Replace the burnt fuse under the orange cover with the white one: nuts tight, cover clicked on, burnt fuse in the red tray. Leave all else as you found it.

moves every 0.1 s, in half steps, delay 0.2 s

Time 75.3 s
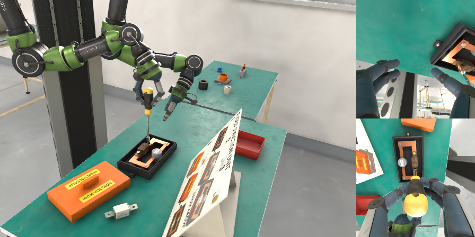C529 R480615482498600497406499534022t500479645i512516646m488520645e381582484 L497646515460591508481500402060t500539637i512462639m488462639e438580537

R495494504499630498500
R496496505499648498500
R499496506499656498500
R500498503497650500500
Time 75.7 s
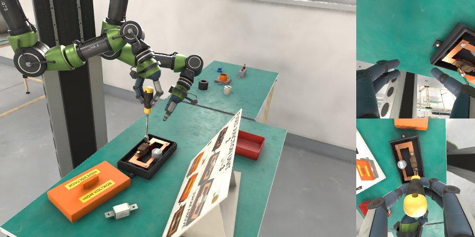C529 R479614482497600498421499562022t500479645i512516646m488520645e384581485 L497646515460591508481500402060t500539637i512462639m488462639e438580537

R500504503497608500500
R497512500498552501500
R497512500498474501500
R496508498500410500500
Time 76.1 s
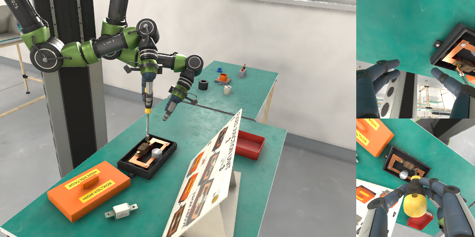C529 R479614483498600500491500600022t500479645i512516646m488520645e396578488 L497646515460591508481500402060t500539637i512462639m488462639e438580537

R496506498500366500500
R496504498500348500500
R498504497499342498500
R500502497499350498500
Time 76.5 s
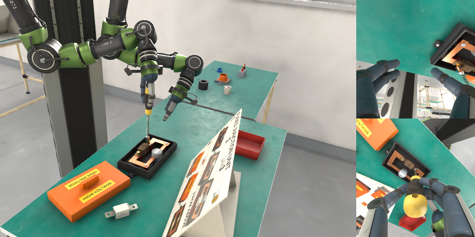C529 R479615483497600500461499592022t500479645i512516646m488520645e391579487 L497646515460591508481500402060t500539637i512462639m488462639e438580537

R502494496499392496500
R502488499500448497500
R498486501500526497500
R497488502500590500500
